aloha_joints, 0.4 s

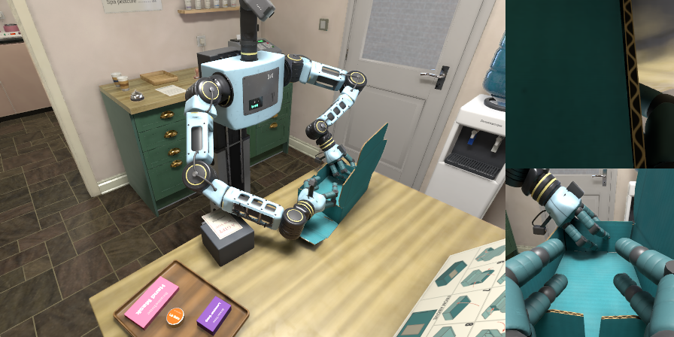R joints 32 36 -45 73 138 -75 -10, 463 -64 95, -13 99 -3, 99 13 1, 43, tips 18 -30 131, 19 29 131, -19 31 131, -19 -29 131. L joints 76 42 -112 127 16 -84 19, 457 137 38, 71 10 -70, -14 99 0, 9, tips 18 13 129, 19 -12 129, -19 -12 129, -19 11 129. Torso joints 732. Base. Camera 812 -763 663, -58 60 -55, 72 70 -1
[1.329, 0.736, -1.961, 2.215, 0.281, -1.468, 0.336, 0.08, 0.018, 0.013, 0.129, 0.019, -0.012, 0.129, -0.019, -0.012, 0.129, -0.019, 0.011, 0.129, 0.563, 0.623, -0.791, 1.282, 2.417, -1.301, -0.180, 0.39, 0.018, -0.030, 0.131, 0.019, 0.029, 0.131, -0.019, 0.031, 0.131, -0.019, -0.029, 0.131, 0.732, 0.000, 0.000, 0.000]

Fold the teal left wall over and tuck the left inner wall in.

[1.313, 0.729, -1.972, 2.193, 0.264, -1.452, 0.344, 0.00, 0.019, 0.011, 0.129, 0.019, -0.009, 0.128, -0.019, -0.007, 0.128, -0.019, 0.006, 0.127, 0.558, 0.615, -0.791, 1.266, 2.421, -1.309, -0.190, 0.39, 0.018, -0.030, 0.131, 0.019, 0.031, 0.131, -0.019, 0.029, 0.130, -0.019, -0.034, 0.130, 0.731, 0.000, 0.000, 0.000]
